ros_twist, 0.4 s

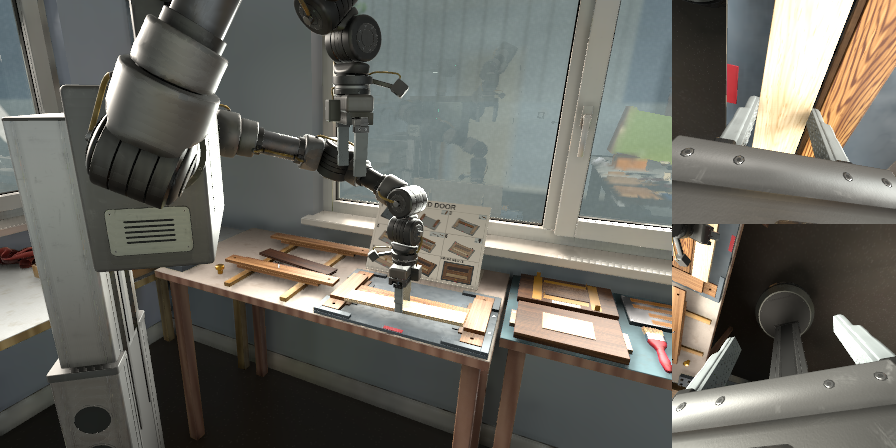R 379 -79 477, 0 0 -100, 0 -100 0, 110. L 587 131 56, 2 -2 -100, 64 77 0, 57. Base. Camera 192 -791 593, 21 93 -30, 98 -22 0

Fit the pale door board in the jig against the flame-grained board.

right_twist: {linear: {x: 0.000, y: 0.000, z: 0.000}, angular: {x: 0.00, y: 0.00, z: 0.00}}
right_gripper: {position: 0.110}
left_twist: {linear: {x: -0.003, y: 0.002, z: -0.024}, angular: {x: 0.00, y: 0.00, z: 0.00}}
left_gripper: {position: 0.047}
cmd_vel: {linear: {x: 0.000, y: 0.000}, angular: {z: 0.000}}
